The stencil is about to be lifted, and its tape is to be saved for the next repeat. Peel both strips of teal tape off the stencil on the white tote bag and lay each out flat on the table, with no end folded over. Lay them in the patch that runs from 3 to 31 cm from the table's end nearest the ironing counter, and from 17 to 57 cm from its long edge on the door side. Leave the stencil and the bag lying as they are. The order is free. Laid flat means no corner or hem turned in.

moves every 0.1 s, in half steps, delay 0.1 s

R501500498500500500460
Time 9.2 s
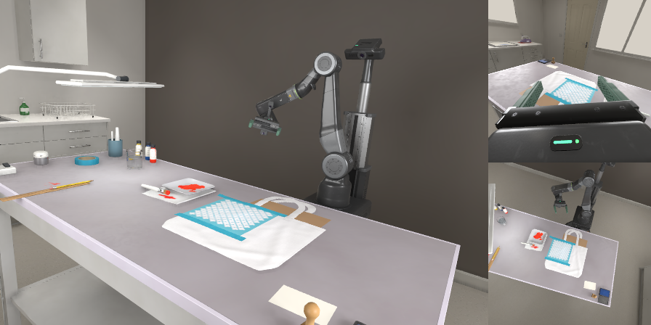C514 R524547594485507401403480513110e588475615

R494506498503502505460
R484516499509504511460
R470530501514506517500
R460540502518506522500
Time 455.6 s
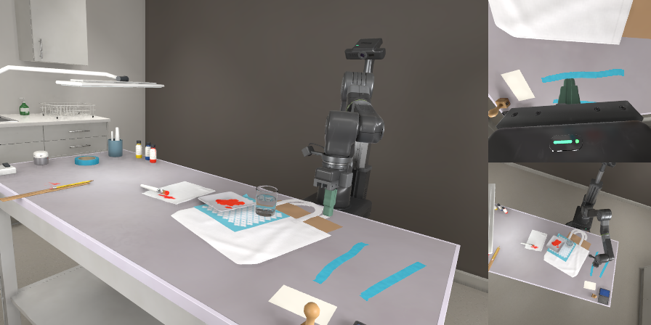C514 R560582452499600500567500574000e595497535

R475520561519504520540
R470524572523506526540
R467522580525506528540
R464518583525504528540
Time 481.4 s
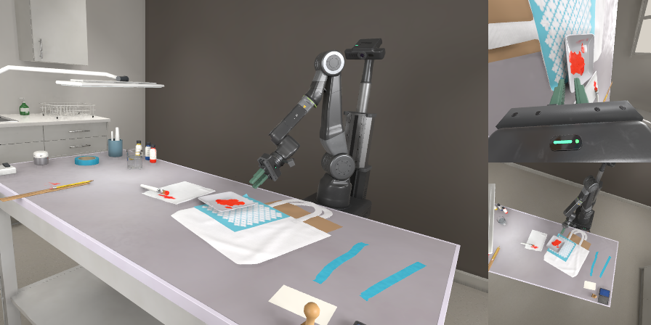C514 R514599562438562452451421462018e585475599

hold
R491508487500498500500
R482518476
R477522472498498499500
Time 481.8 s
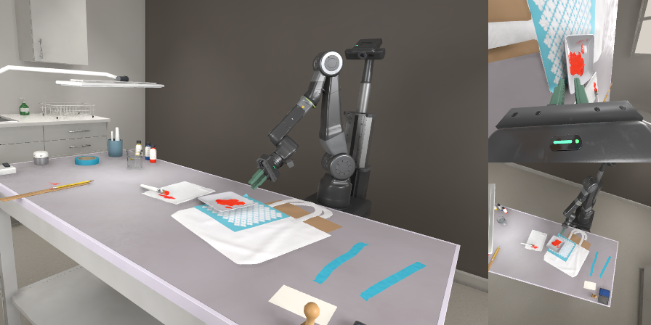C514 R512601559438562451452421462018e580476598

R478520475
R479518479500498500500
R482518482
R486516485
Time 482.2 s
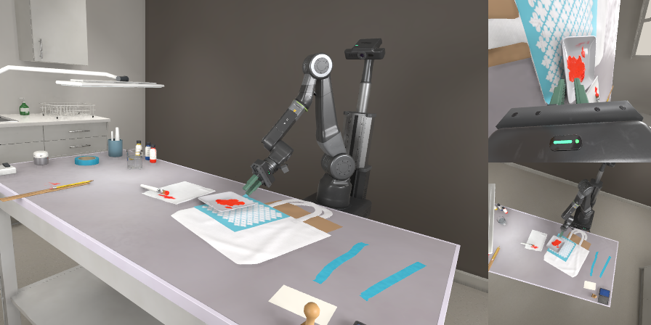C514 R507605555439562450452421462018e571480596

R487514488
R494508492
R499502498
hold
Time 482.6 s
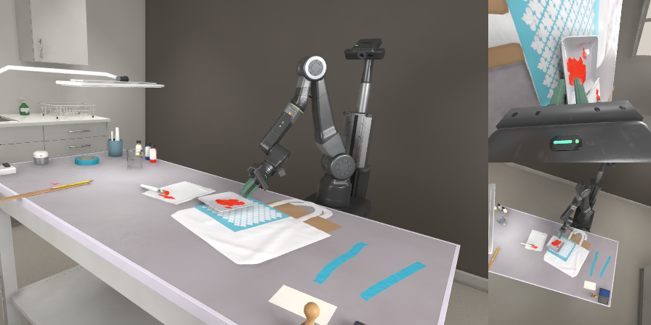C514 R505607553439562450452421462018e567481595

hold
hold
R501502498
R497504495
R495504494
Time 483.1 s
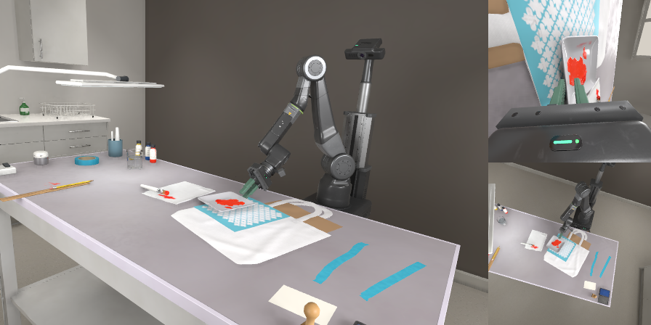C514 R505608553439562450452421462018e566482595

R495504494
R495504494
R495504494
R495506494
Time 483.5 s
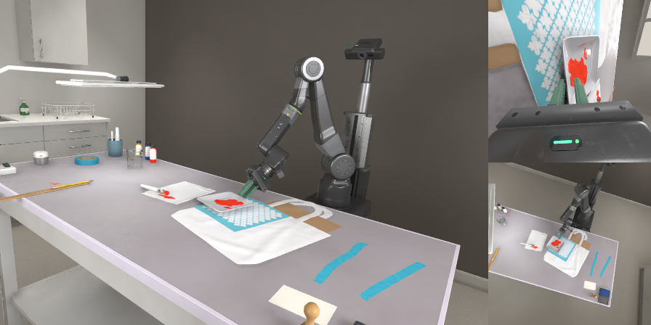C514 R504609552439562450452421462018e564482594

R497506495
R499502498
R502500501
hold
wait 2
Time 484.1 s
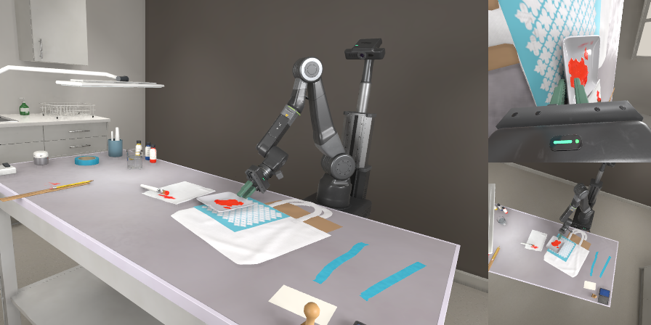C514 R503610551439561450452421462017e563483594

hold
hold
R502500501500500500482
hold
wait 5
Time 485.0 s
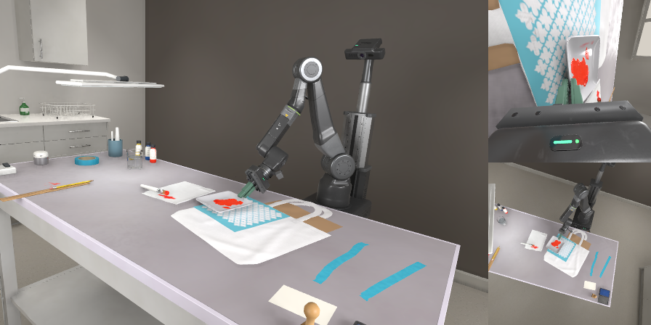C514 R503610551439561450452421462005e563483594

hold
R502492499
R502484499499500502500
R502482499496500505500
R502486501496498507500
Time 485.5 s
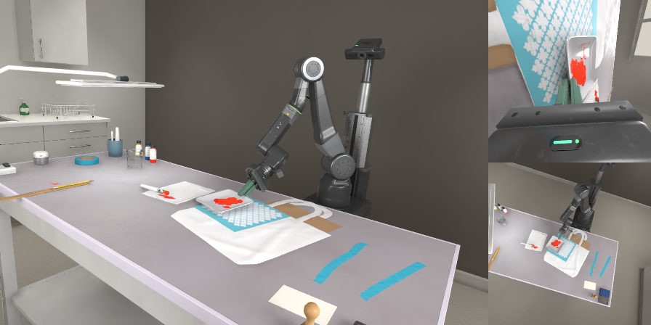C514 R503607551438560450453420463004e564482594

R500488500493498508500
R501486498491500510500
R502488501490500512500
R502488501492500512500
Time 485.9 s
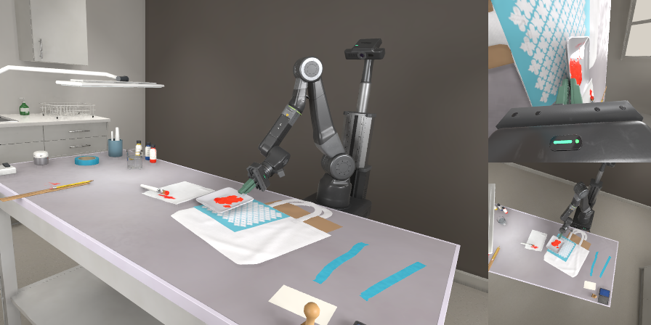C514 R503605551434553446459415467004e563483596

R500488500490500512500
R502488501490500512500
R502488501491500510500
R502488501493500510500
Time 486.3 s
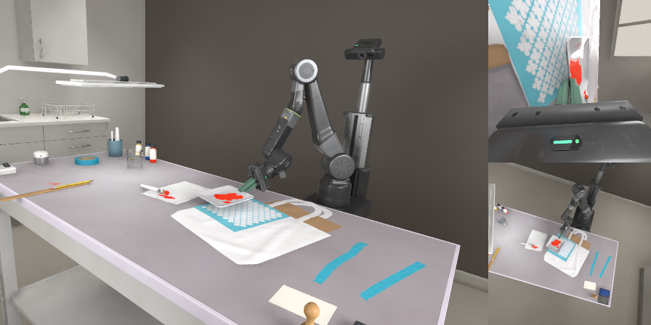C514 R503603551431545444465411471004e560485597

hold
hold
R502498499498500501500
hold
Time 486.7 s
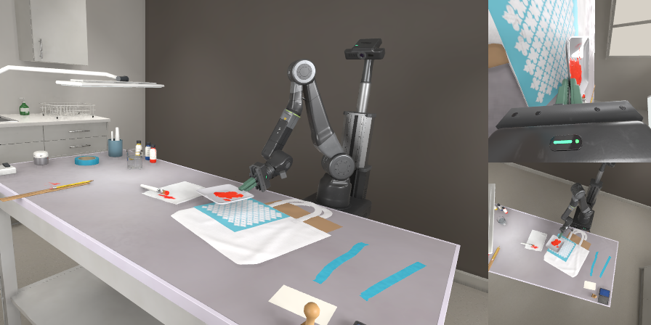C514 R503602551430542443468409473004e558486598

hold
R494496506
R487496515499498502500
R479496521499496502500
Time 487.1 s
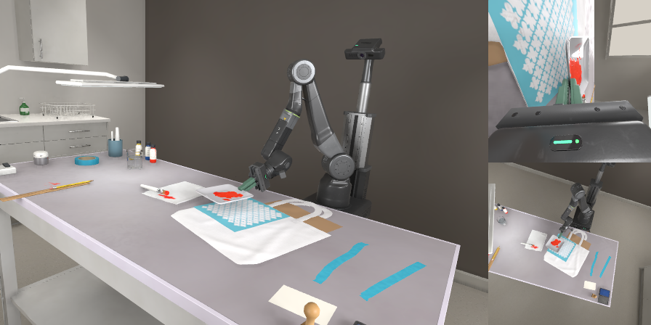C514 R502602553430541442468409473004e557486599

R473496525498496501500
R465496531497496503500
R462496536499494504500
R459496538499494502500
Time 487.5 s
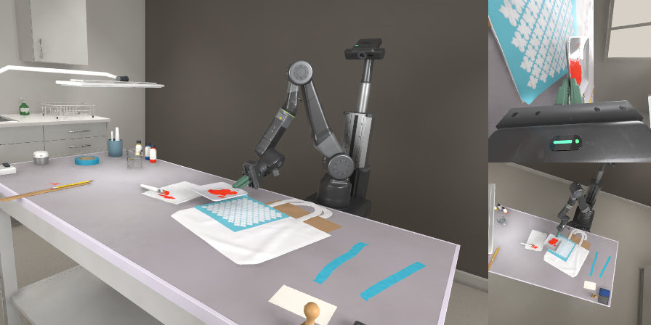C514 R495602559432540439470409473004e556487603

R459496538499494502500
R459496538499494502500
R459498538499494502500
R459496538499494502500
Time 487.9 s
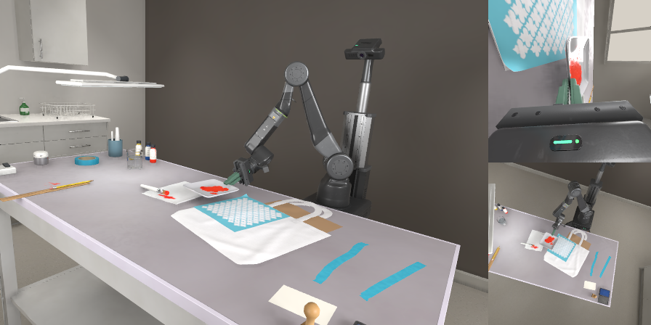C514 R486602568436541435471409471004e553488608

R459496538499494502500
R459496538498494501500
R459496540498494501500
R459496538499494502500
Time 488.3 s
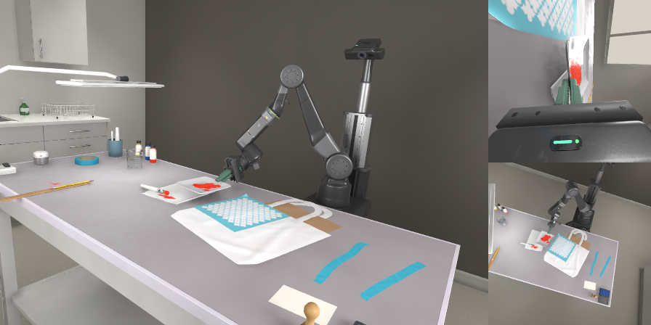C514 R477602576439540432473409470004e550491612

R459496538499494502500
R459496538499494502500
R459496538498494501500
R462496535498494501500
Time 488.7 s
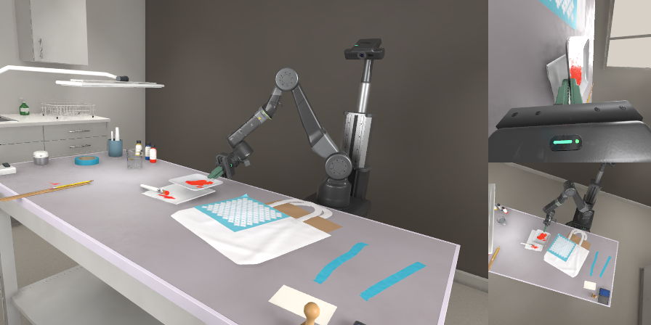C514 R468602585443540429475409468004e545494617

R465496533499494502500
R473500527
R479504521502498501500
R488508513503498497500
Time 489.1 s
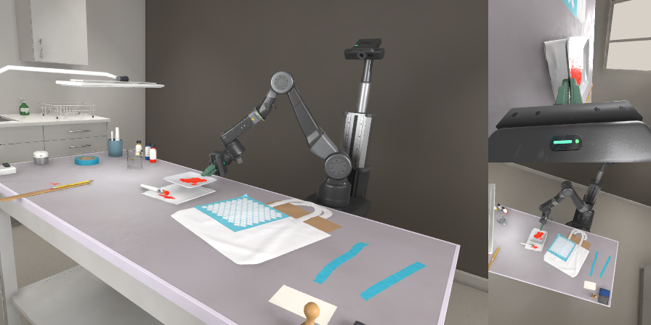C514 R461602591445541427475409467004e542498620

R494508506505498497500
R500510500505500497500
R502510499505500497500
R502508501505500497500
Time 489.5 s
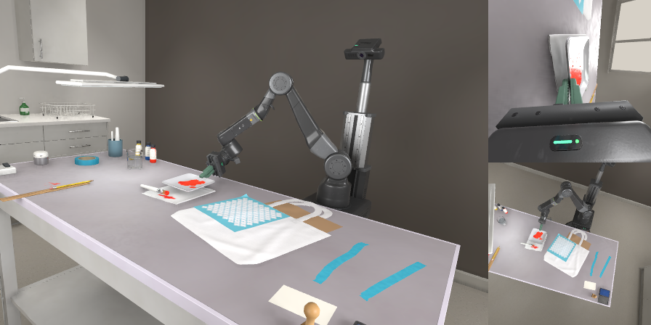C514 R460605592447547429473412462004e541498619

R502506501505500497500
R501506498503500497500
R501506498503500497500
R502506501505500497500
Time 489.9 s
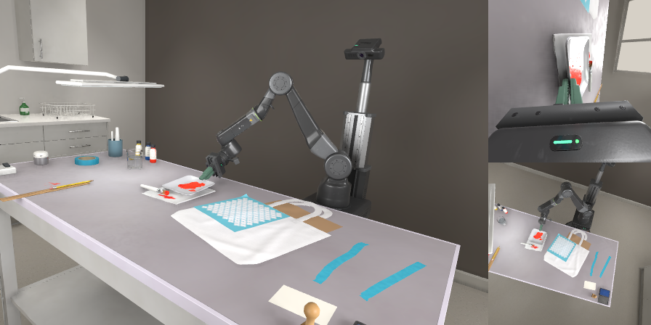C514 R460607592449550430470414459004e541498618

R504506501505500497500
R502504499505500497500
R502504499506500495500
hold
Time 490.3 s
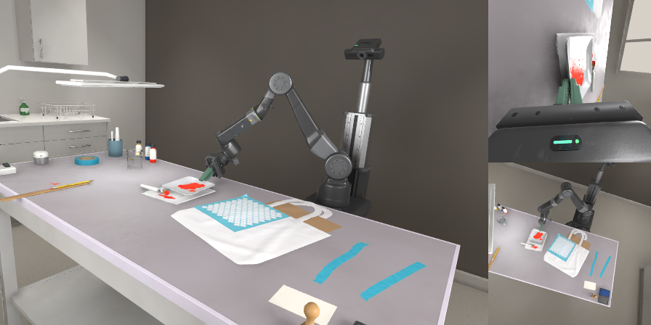C514 R460608592450554432468416457004e541498617

hold
R502498501498500501500
hold
hold
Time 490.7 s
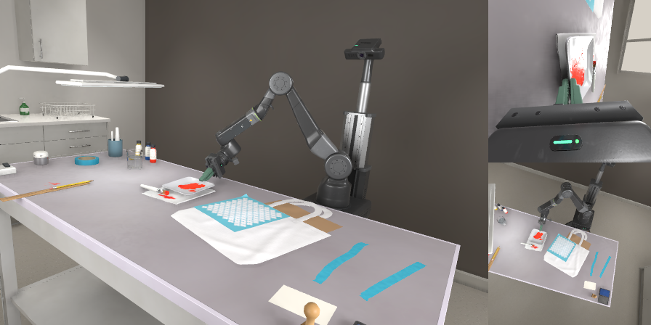C514 R460608592450553431468415458004e541498617

hold
R502498501499500502500
hold
hold
R502498499
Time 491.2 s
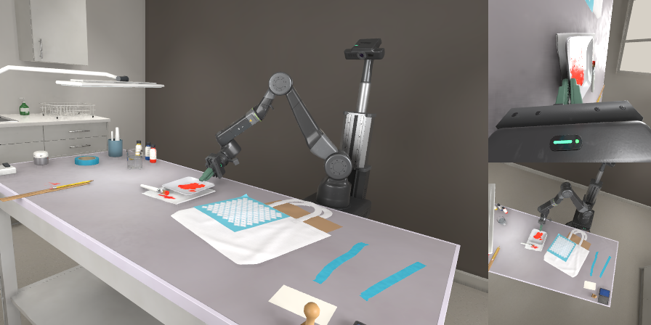C514 R460608592450552431469415458004e540498617

R502498499500500500515
R502498499501500498500
hold
hold
hold
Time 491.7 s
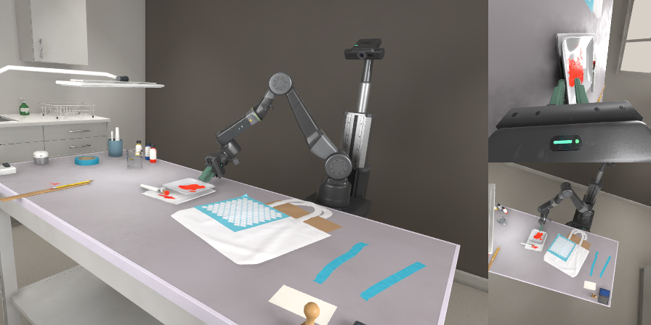C514 R460608592450553431468415458019e541498617

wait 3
R502500501504500499500
R504500501507500498500
hold
R502498499
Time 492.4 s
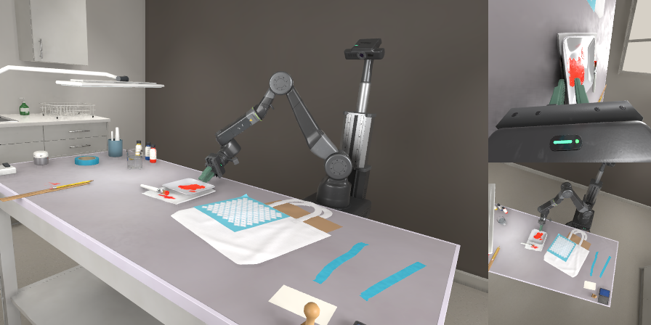C514 R460608592451555433468417455019e541498616

hold
hold
R506494506
R514486517
R520480525498500501500
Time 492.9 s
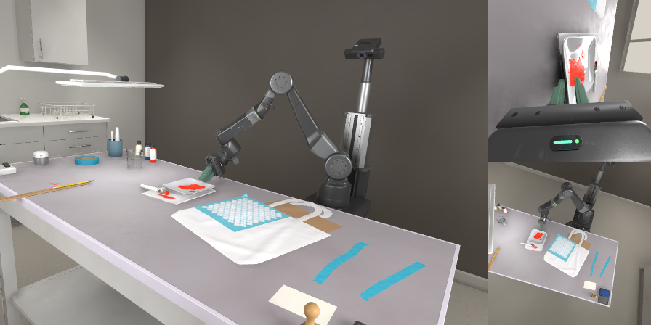C514 R461608593451556433467417455019e542497616

R522476530
R522476530
R521476527498500499500
R515484519
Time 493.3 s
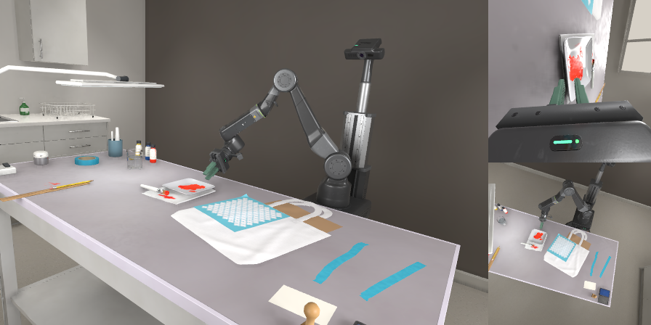C514 R466603599450554432468416456019e547494620

R508492509
hold
hold
R501488484504492501481
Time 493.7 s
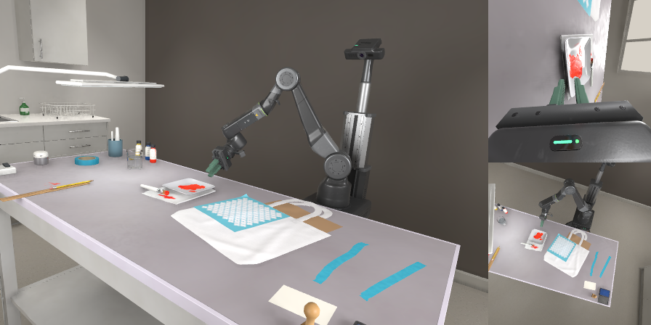C514 R467601601451554432467416457019e548493620

R502474465508482500500
R503464449511474499500
R502460440513470498500
R501458435516466496500
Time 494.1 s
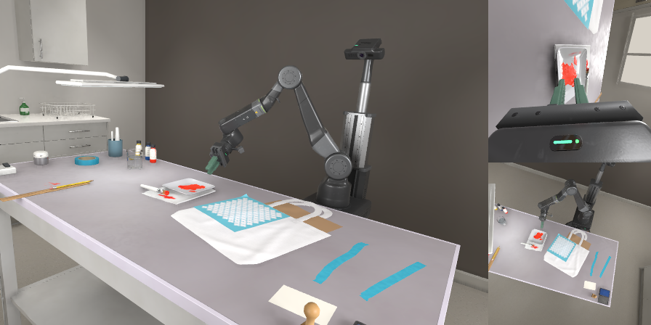C514 R467596593461558429474419448006e550491616

R503458436518466497500
R503462436517466499500
R503464436517466499500
R502470438519468499500
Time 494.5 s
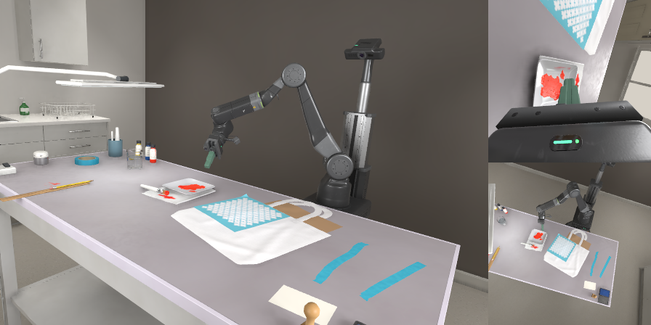C514 R467588580480568430488427433000e551489607

R504474439521468500500
R504478439521468500500
R502484438520468502500
R502492438520470502500
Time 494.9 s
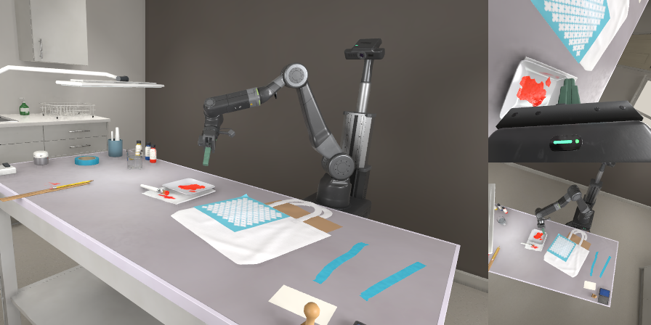C514 R466582565498580440507440420000e550490596

R502498438520470502500
R500504437522470504500
R500510437524470505500
R500516437523472507500
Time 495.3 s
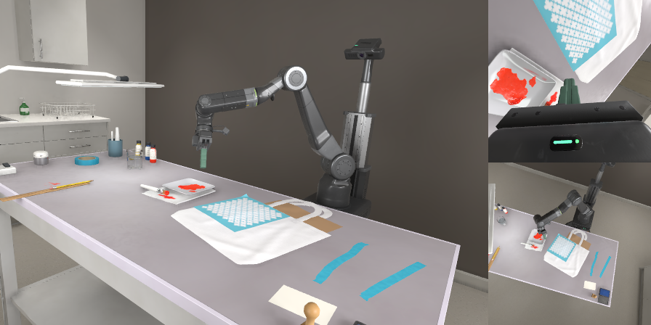C514 R466583551509589455527454415000e547494586

R500524437523472507500
R501530435524472509500
R499536433524474511500
R498540430524474511500
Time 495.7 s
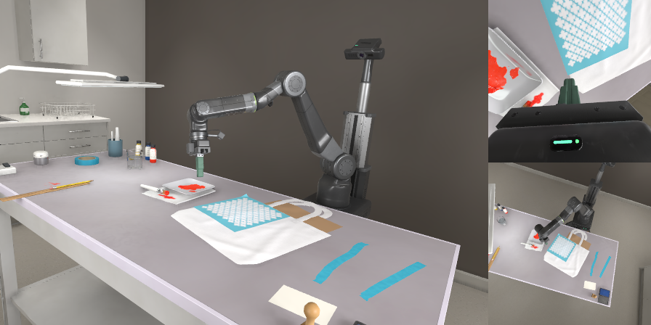C514 R465590537510596473547472416000e544500573

R498544430523474513500
R498546430523476515500
R499546433523478515500
R500544444519480512500
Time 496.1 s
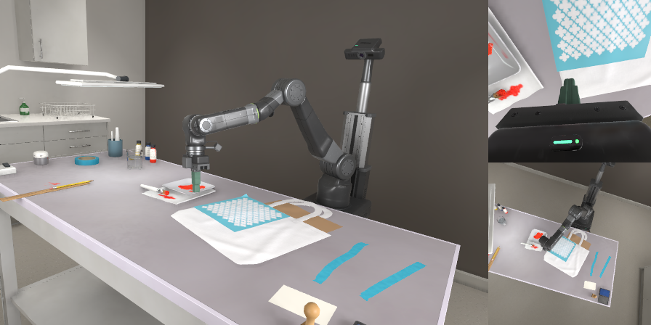C514 R464600522504600492563491423000e542508559

R503540457514486510500
R503536476506492506500
R503534489503496503500
R501532498
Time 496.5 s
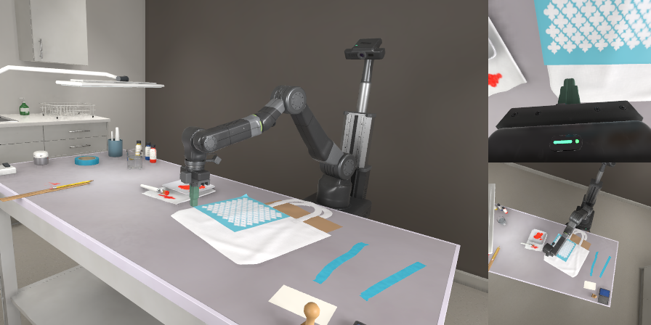C514 R464608516500600500569500428000e541513552

R502528501
R502518501
R502504501
hold
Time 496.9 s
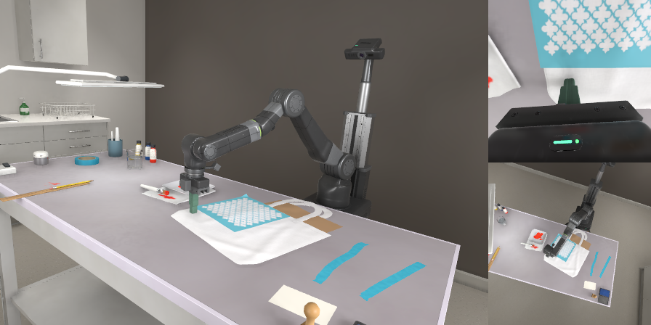C514 R463613516500600500569500428000e540515551

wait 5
R501498502
hold
hold
hold
hold
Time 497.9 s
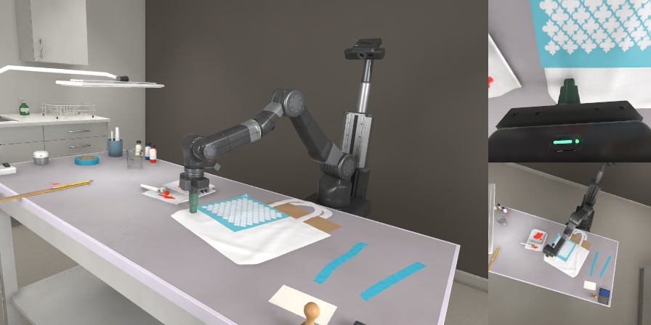C514 R463613516500600500569500428000e540515552

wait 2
R504500501
R502500494
R494498484
R491498476
R491500474
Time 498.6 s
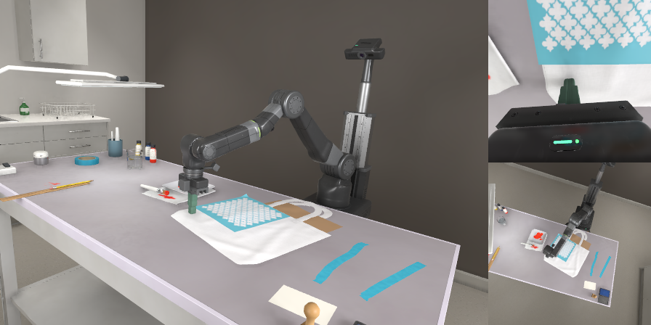C514 R462613513500600500569500428000e539517550

R491500474
R489500474
R489500474
R491498474
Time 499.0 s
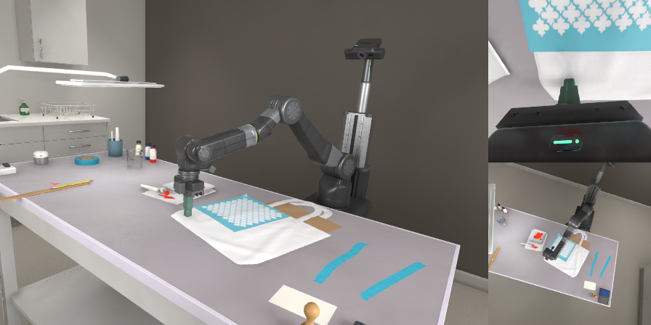C514 R459613507500600500569500428000e537523547

R493498481
hold
hold
hold
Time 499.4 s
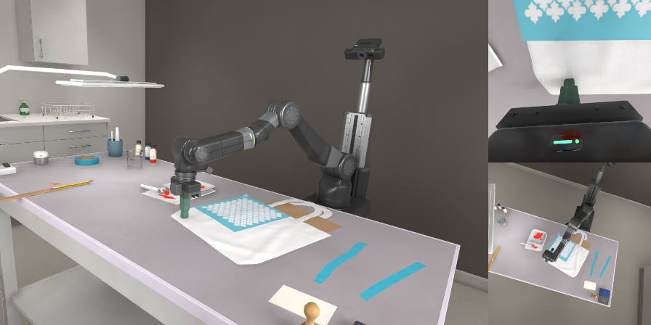C514 R458613505500600500569500428000e536525545

R502502501
R502504501
R502504501
R502506501
R502508501
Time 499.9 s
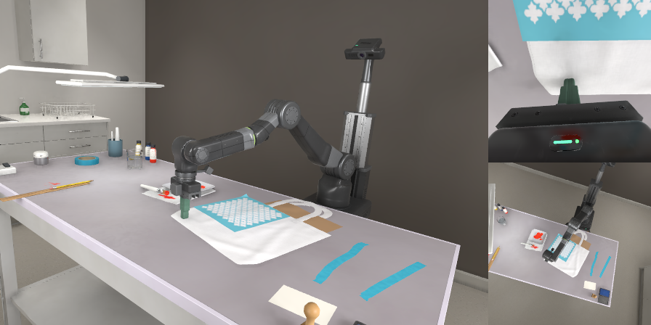C514 R458613505500600500569500428000e536525545

hold
R501508496
R498508491
R496508486
R496508486
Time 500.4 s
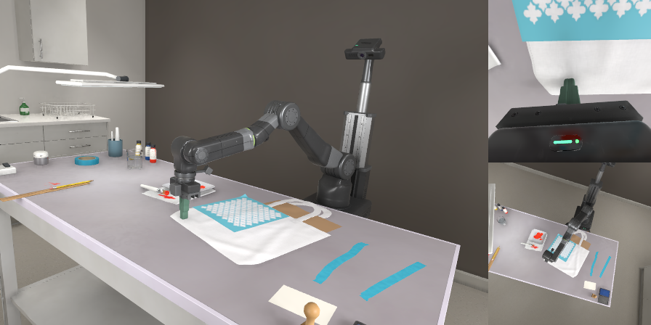C514 R457613503500600500569500428000e535527544

R496508484
R496508484
R498508487
R500508494
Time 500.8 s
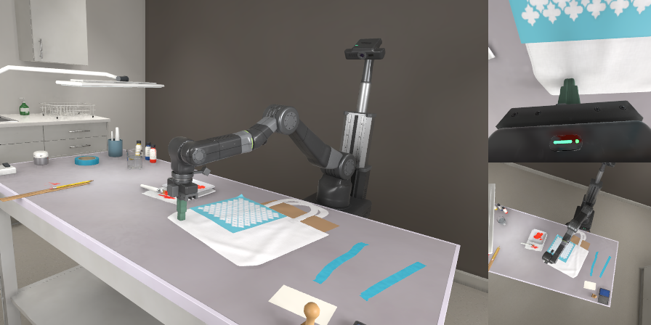C514 R456613500500600500569500428000e534530543

hold
hold
R502508494500498500500
R502508486500494500500
R504508480500492500500
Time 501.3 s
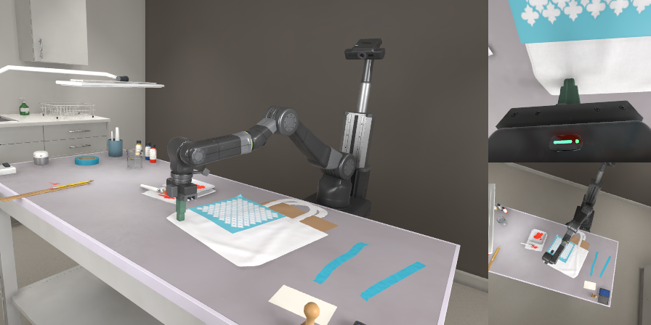C514 R455613499500600500571500429000e534532542

R505508476500492500500
R505508476500492500500
R504508478500492500500
R504510478498492499500
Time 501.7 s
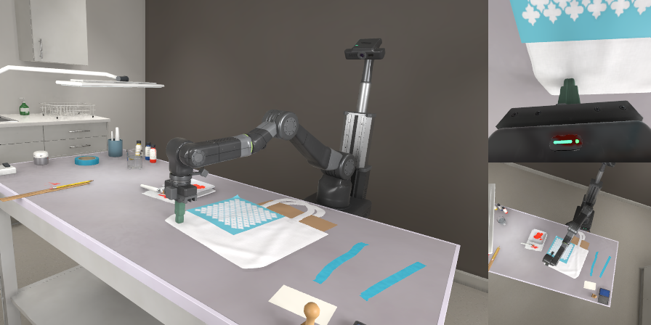C514 R455613494500600500575500433000e534535539

R505510476498492499500
R505508476501492498500
R505510476501492498500
R503510478500492500500
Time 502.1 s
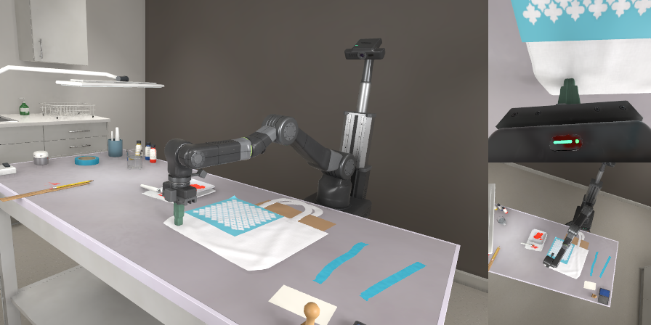C514 R455613490500600500578500438000e534539537

R504510478500492500500
R503510482500494500500
hold
R503510497
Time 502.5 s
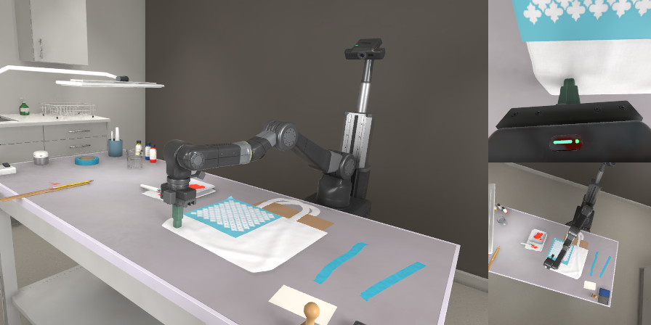C514 R455613486500600500581500441000e534543535

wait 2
R504494501
R506488502
R507482504
R506478506
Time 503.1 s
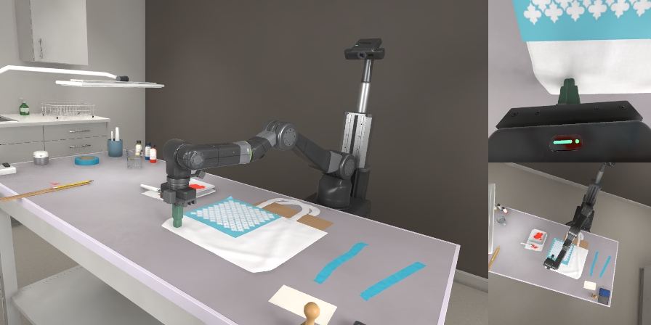C514 R456612486500600500581500441000e534541535

R505482504
hold
hold
R502498501
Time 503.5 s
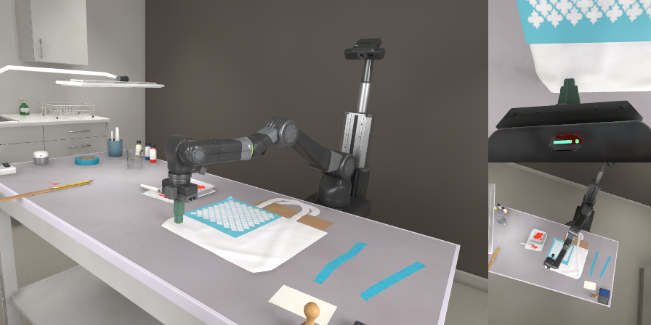C514 R456610487500600500581500441000e535540535

R503494503500500500540
R508474515500500500540
R512450531500500500540
R516428544498500501540
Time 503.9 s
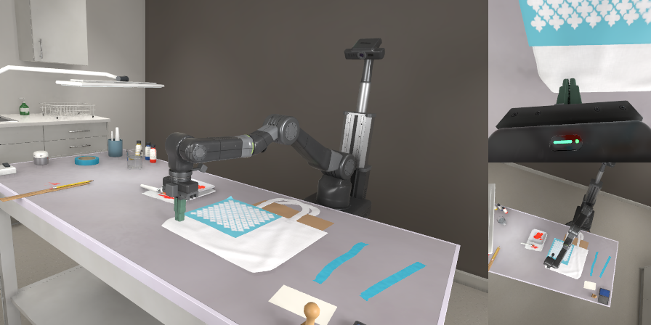C514 R457605490500600500581500441023e536534538

R517420553498502501540
R514422565496508505540
R504434576493514510540
R494448588489520515528
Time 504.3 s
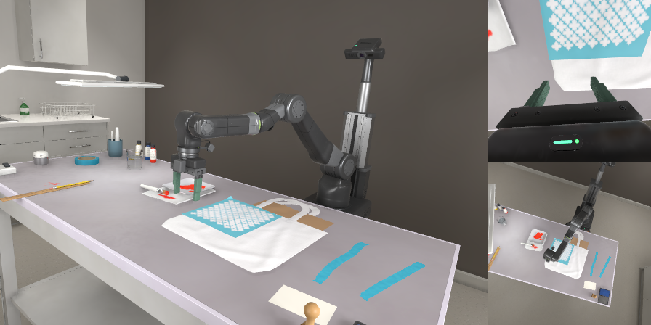C514 R460589503496600497577501437102e543514549

R489456593488524517500
R486460594487526517500
R484460593486528519500
R484460595486528519500
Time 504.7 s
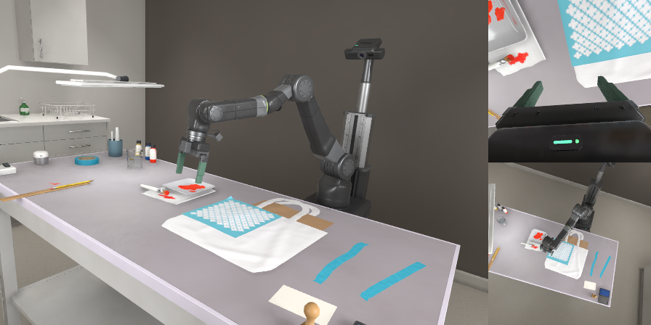C514 R457581523481598489563503423109e550498564

R486458594486526519500
R486458596486526519500
R486458594488526519500
R487460592488526517500
